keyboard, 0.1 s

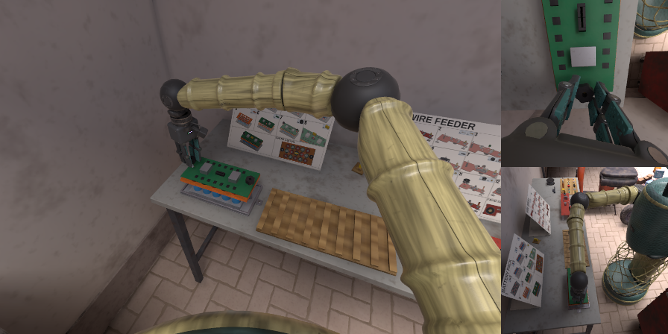R -209 536 621, 0 100 0, -66 0 -75, 27. Base. Camera 667, 0 68 73, 100 0 0

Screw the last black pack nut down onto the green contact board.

> f2 x17
